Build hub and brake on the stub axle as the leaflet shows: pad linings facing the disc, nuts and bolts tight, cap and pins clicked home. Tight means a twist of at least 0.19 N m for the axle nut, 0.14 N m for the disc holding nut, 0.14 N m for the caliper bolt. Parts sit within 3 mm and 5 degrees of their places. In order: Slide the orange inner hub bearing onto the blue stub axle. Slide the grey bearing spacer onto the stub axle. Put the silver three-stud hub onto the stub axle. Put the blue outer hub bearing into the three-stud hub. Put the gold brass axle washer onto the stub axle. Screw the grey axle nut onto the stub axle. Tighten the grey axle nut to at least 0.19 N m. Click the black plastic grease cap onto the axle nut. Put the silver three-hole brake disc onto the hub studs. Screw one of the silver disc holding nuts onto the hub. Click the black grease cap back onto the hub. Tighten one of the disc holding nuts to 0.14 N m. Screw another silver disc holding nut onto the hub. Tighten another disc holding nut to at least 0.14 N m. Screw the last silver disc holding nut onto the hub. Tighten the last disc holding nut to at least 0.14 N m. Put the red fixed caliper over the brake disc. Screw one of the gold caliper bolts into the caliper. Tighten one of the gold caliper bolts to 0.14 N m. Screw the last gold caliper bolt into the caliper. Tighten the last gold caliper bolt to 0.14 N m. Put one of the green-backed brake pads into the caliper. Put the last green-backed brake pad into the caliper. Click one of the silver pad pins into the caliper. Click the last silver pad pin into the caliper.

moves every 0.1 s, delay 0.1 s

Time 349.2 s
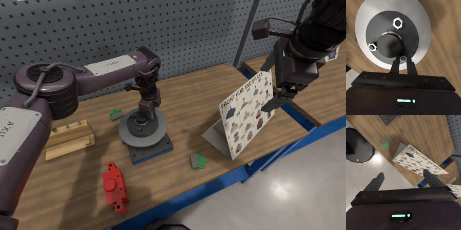C551 R558571328500596529520472594110e612510257 L476648369500600500537500593018e438556309 E500550

L499500498501547500500
L499500498501551500500
L499500499500551500500
L499500499500551500500
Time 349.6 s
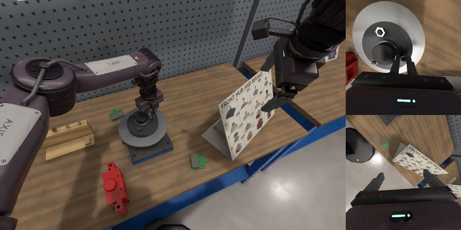C551 R558571328500596529520472594110e612510258 L476648369500600500588500548018e439552309 E500550

L499500499500551499500
L499500499500551500500
L500500499501551500500e506494500
L500500499501551499500e503501499
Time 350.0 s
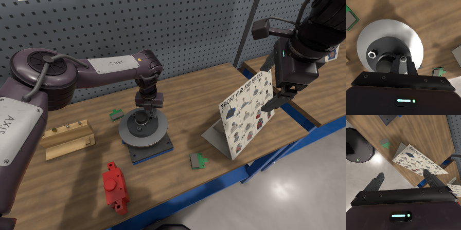C551 R558571328500596529520472594110e612510258 L476649369499600500596500472018e441548309 E500550

L500500499500551499500e502504501
L500500499500551499500e502504501
L501500498500552499500e503504500
L501500498500551499500e504501500
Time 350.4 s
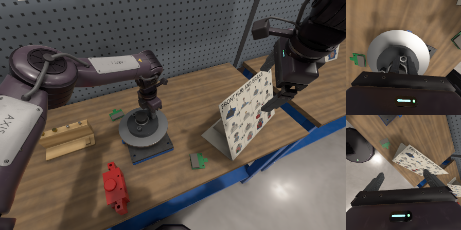C551 R559571328500596529520472594110e612510258 L475649369500600500548500412018e441548309 E500550

L501500498500551499500e504501500
L501500498500551499500
L501500498500540499500
L501500497500519500500
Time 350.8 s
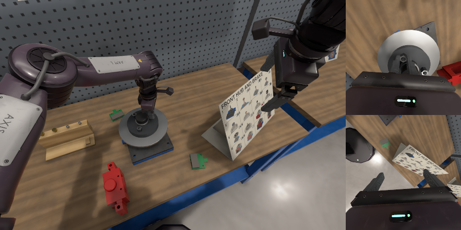C551 R559571328500596529520472594110e612510257 L476649369500600500474500403018e441546309 E500550

hold
hold
hold
L499499498500500500500
hold
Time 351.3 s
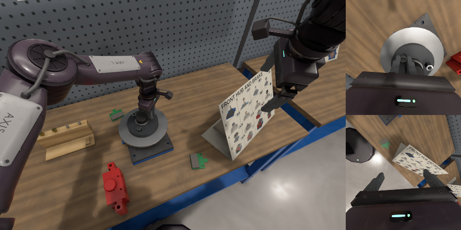C551 R559571328500596529520472594110e612510257 L475649369500600500465500406018e442545309 E500550

hold
hold
L499499498500499500510
L499499498500500500509
hold
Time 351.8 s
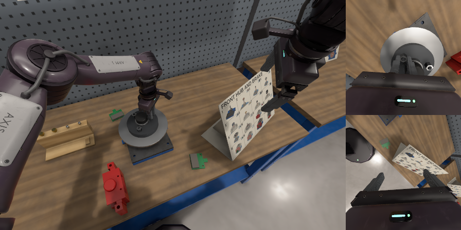C551 R558571328500596529520472594110e612510257 L475649369500600500465500406021e441545309 E500550

hold
L499498498500491499500
L500495498500469499500
L500494498500452500500
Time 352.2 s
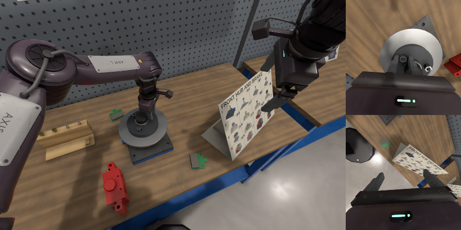C551 R558571328500596529520472594110e612510257 L476648369500600500485500401027e440546309 E500550

L499496498500446500500
L499499498500445500500
L499500498500445500500
L499499498500445500500
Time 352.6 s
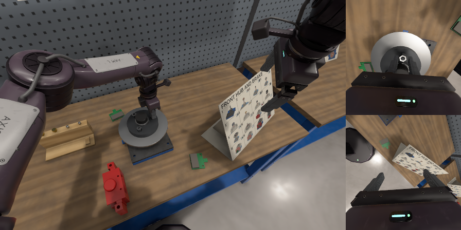C551 R558571328500596529520472594110e612510257 L476647369500600500564500423027e439552309 E500550

L500499499500446500500
L501500499500446500500
L502500499500445500500e509505500
L501499499500446500500
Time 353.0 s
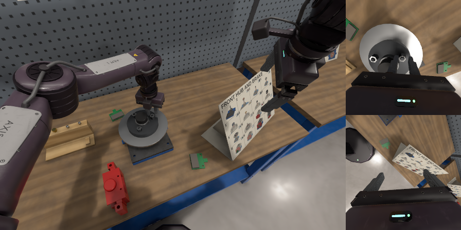C551 R559571328500596529520472594110e612510257 L477647369500600500600500496027e439555309 E500550

L500498499500446500500e507502500
L498500497500445500500e504500500
L498499497500445500500e503499499
L497499497500445500500e503499500
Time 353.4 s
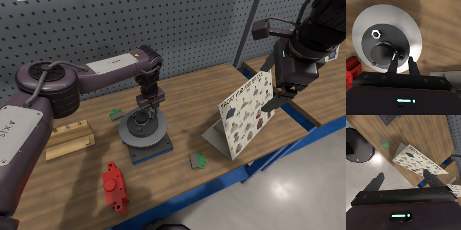C551 R558571328500596529520472594110e612510257 L477647369500600500570500571027e439555309 E500550

L496499498500445500500
L496499497500446500500e501502500
L497500497500446500500e502500499
L498500498500445500500
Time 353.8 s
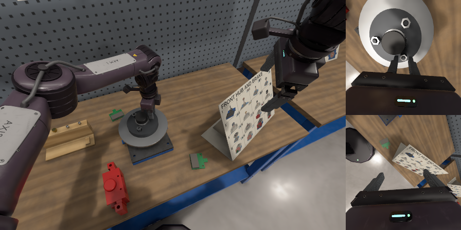C551 R558571328500596529520472594110e612510257 L476647369500600500495500600027e438555309 E500550

L499503498500445500500e505506499
L499504497500454500500
L499502498500475500500
hold
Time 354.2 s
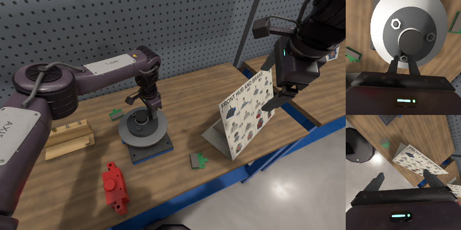C551 R558570328500596529520472594110e612509257 L476648369500600500436500577027e438557309 E500550

hold
hold
L499499498500501499473
hold
L499499498500500500500
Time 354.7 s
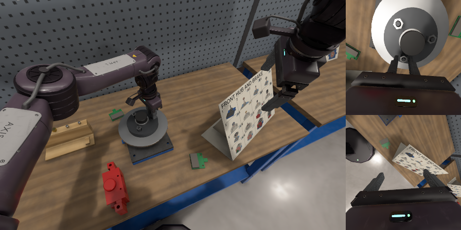C551 R558570328500596529520472594110e612509257 L476648369500600500436501577027e438557309 E500550

hold
hold
hold
L499499498500504500500
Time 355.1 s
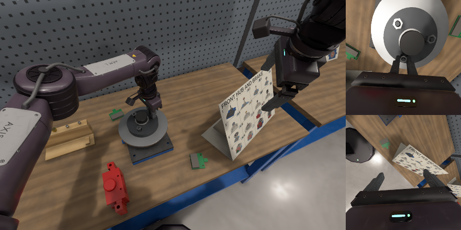C551 R559570328500596529520472594110e612509257 L476648369500600500436500577018e438557309 E500550

L499499498500523500500
L499499498500544500500
L499499498501553500500e505489501
L499499498501554500500
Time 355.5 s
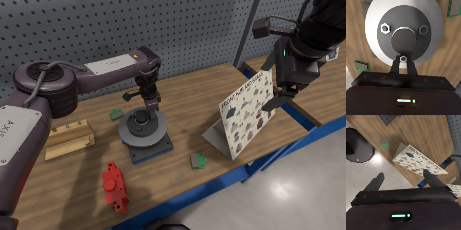C551 R558570328500596529520471594110e612509257 L476648369500600500486500599018e438554309 E500550

L499500498500554500500
L499500498500555500500
L499500498500555500500
L499500498500555500500
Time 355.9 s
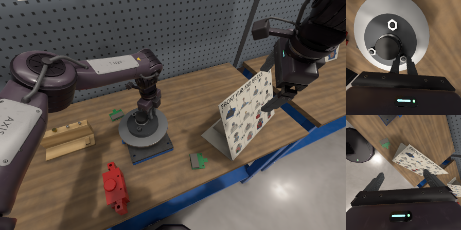C551 R558571328500596529520472594110e612510257 L476648369500600500565500576018e440549309 E500550

L499500498500555500500e505498501
L499500498500554500500e503503501
L499500498500554499500e503502500
L499500498500555499500e503503500
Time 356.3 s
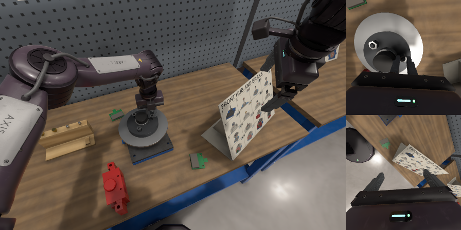C551 R559571328500596529520472594110e612510257 L476648369500600500600500503018e441548309 E500550

L500500498501555500500e503502500
L500500498501554499500e503502499
L500500498500555499500e503504500
L500499498500555500500e503503501
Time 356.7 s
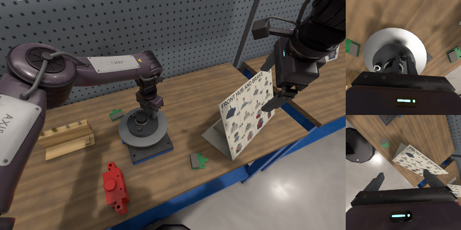C551 R559570328500596529520472594110e612510257 L476648369500600500569500428018e440547309 E500550

L500499498500555500500e503504501
L500499498500555500500e505503500
L500499498500555500500
L500500498500551500500
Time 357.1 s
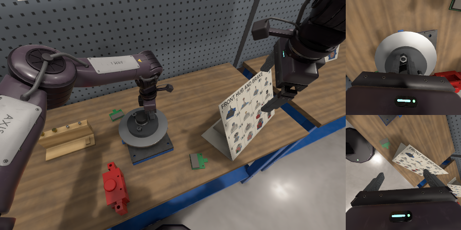C551 R559571328500596529520472594110e612510257 L476649369500600500493500400018e441547309 E500550

L500499498500531500500
L500499498500511500500
hold
hold
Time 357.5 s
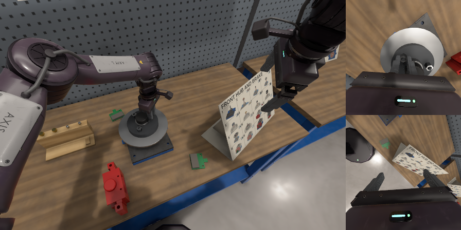C551 R559571328500596529520472594110e612510257 L476649369500600500465500406018e442545309 E500550

L500499498500499499510
L500499498500499499509
hold
hold
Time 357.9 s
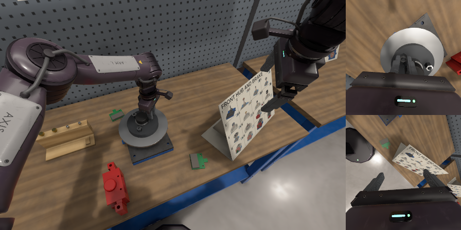C551 R559571328500596529520472594110e612510257 L476649369500600500465500406022e442545309 E500550

hold
hold
L498499499500496500500
L498497499500476500500
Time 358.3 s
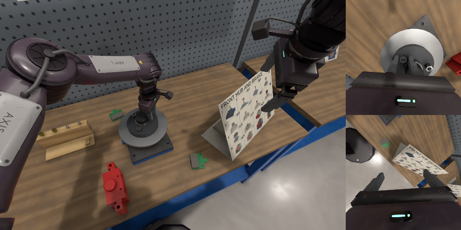C551 R558571328500596529520472594110e612510257 L476649369500600500467500406027e441545309 E500550

L498494498500456500500
L498495498500447500500
L499498498500445500500
L499499498500445500500
